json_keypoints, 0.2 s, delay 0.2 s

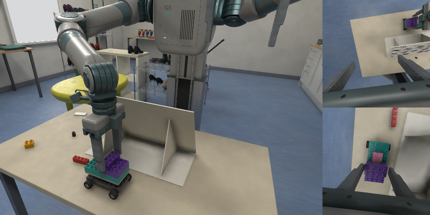R 678 -17 854, 0 0 -100, -100 0 0, 74. L 551 286 1215, 0 0 -100, 0 -100 0, 128. Base. Camera 1050 301 1249, -84 -34 -42, -39 92 3
{"right": {"points": [678.3, -16.7, 973.6, 724.5, -16.4, 853.3, 630.9, -16.8, 853.8]}, "left": {"points": [551.4, 286.5, 1335.2, 551.2, 212.5, 1215.3, 551.1, 360.5, 1215.2]}, "base": [0.0, 0.0, 0.000]}

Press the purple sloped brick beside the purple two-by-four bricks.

{"right": {"points": [678.6, -17.0, 989.3, 724.5, -16.7, 868.9, 630.9, -17.0, 869.6]}, "left": {"points": [551.4, 286.5, 1335.2, 551.1, 212.5, 1215.2, 551.0, 360.5, 1215.2]}, "base": [0.0, 0.1, 0.000]}
